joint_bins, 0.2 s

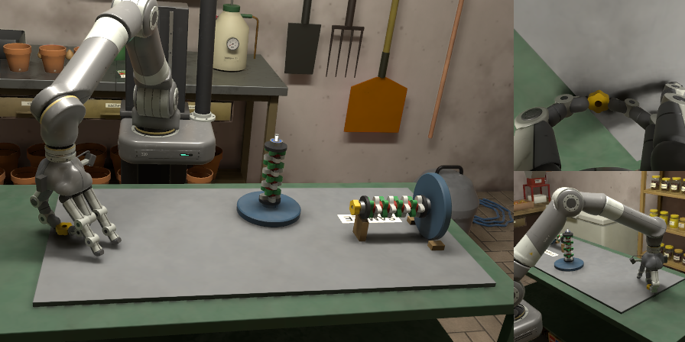R joints 12 35 -10 81 -15 76 -98, 652 -200 27, 0 0 -100, 60 80 0, 29, tips 0 -29 157, 30 114 166, 0 23 159, -30 119 162. Torso joints 620. Base. Camera 1807 -28 713, -89 19 -41, 16 98 9

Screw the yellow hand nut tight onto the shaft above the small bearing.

124 120 128 129 123 136 128 23 128 129 128 128 125 130 128 127 128 128 124 131 128 128 128 128
